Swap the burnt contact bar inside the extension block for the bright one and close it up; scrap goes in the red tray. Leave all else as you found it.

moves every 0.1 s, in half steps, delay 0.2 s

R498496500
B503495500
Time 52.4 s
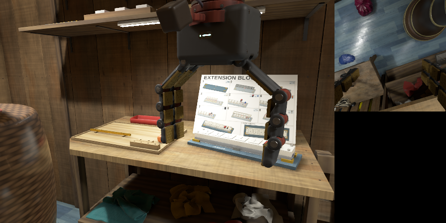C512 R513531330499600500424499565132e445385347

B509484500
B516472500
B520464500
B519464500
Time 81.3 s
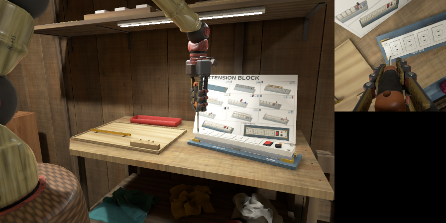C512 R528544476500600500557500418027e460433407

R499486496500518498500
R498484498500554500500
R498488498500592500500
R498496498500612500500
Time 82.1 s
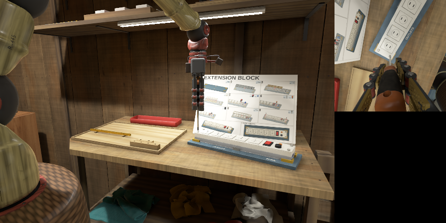C512 R528543476500600500468500405027e459432406

R498498498500616500500
R498498498502616500500
R498496498502614500500
R498494498502614500500
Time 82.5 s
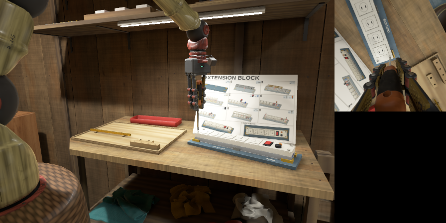C512 R528543476501600500407501463027e459432406

R500496500500614500500
R500496500502616500500
R500498498502616500500
R498496498502614500500
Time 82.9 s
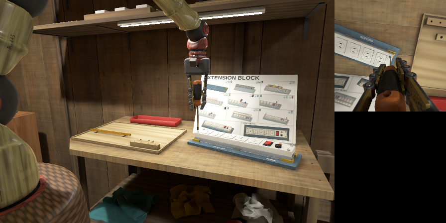C512 R528543476501600500411501546027e459432406

R498496498502614500500
R500496498502616500500
R500496498502616500500
R500496498502614500500
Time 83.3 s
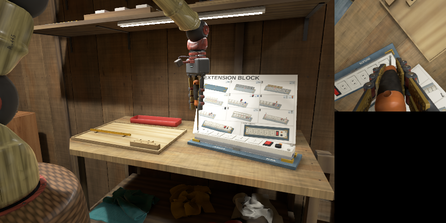C512 R528543476501600500478500597027e459432406

R498496498502614500500
R498496498502614500500
R498496498502608500500
R500496498500568500500
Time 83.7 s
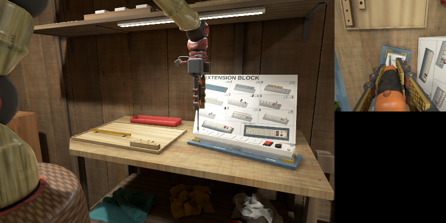C512 R528543476501600500559500580027e459432406

R500496498500524500500
hold
hold
R499506496
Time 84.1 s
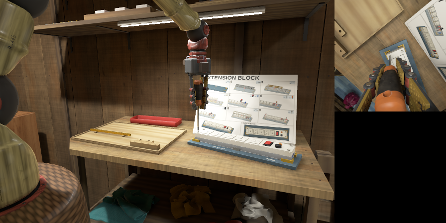C512 R528543476501600500587499550027e459432406

R499512496500492500500
R499510496500452500500
R498502498500408500500
R498502498498388500500
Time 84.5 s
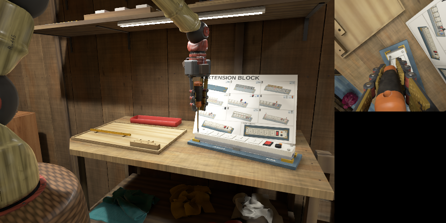C512 R528544476501600500578499562027e460432407

R498502498498384500500
R498502498498382502500
R498502498498382502500
R498502498498384500500
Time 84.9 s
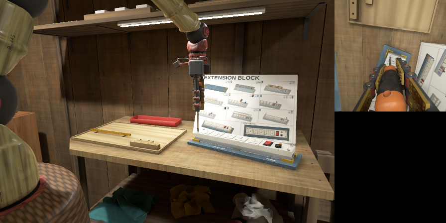C512 R528544476501600500505500600027e460432407

R498502498500384500500
R498502498500382500500
R498502498498382500500
R498502498498382500500
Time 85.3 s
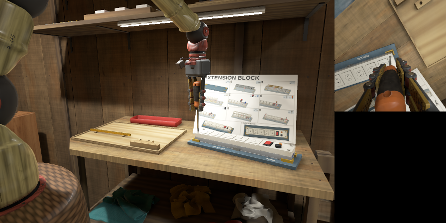C512 R528544476501600501427500568027e460432407

R498502498498382500500
R499502496498382500500
R499502496498382500500
R499502496498384500500
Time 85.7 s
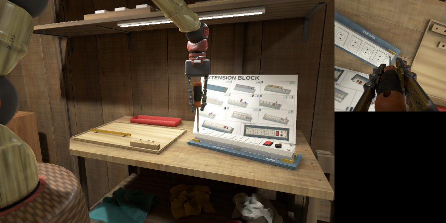C512 R528544476501600500401501488027e460432407

R499502496498384500500
R499502496498382500500
R499502496498382500500
R499502496498382500500
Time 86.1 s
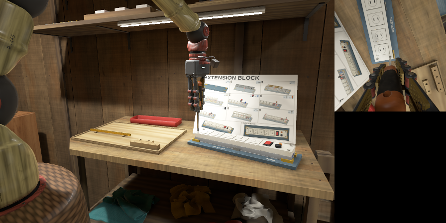C512 R528544476501600501445501416027e460432406

R499502496498382500500
R498502498498384500500
R498502498498392500500
R499494496500436500500
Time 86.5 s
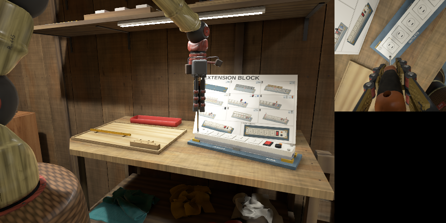C512 R528544476500600500529500404027e460432406

R499486496500490500500
R499484496500548500500
R498488498500592500500
R498496500500610500500
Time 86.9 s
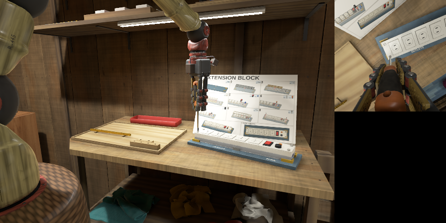C512 R528543476500600500540500408027e459432406

R498498500502614500500
R498498498502614500500
R498496498502614500500
R500494498500616500500
